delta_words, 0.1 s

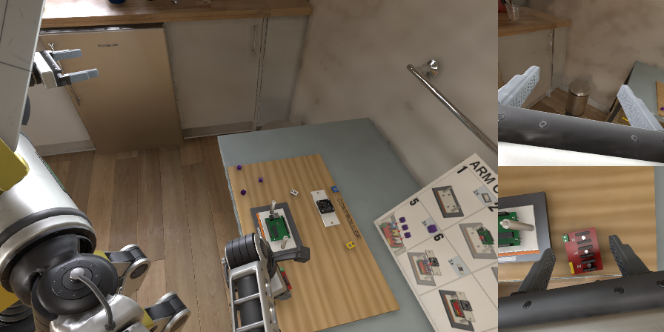R 102 669 237, 39 91 14, 34 0 -94, 76. L -444 472 764, 76 14 64, 64 3 -77, 110. Base. Camera 726, 4 76 65, 100 -5 0

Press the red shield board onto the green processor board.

R down 22 away 1 tipnear 1 B500500500
